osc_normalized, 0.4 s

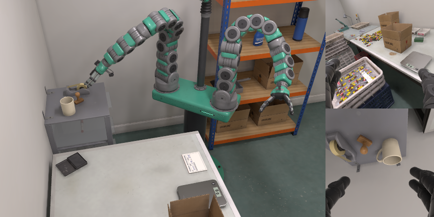R 517 -480 347, 34 -63 -70, 88 48 0, 100, tips 0 -59 146, 12 58 147, -12 58 147. L 327 570 368, 94 12 -31, 3 -96 -27, 126, tips 0 75 145, 12 -74 147, -12 -74 147. Camera 1740 716 1360, -70 -40 -60, -49 87 -1

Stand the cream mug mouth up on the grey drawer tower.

done
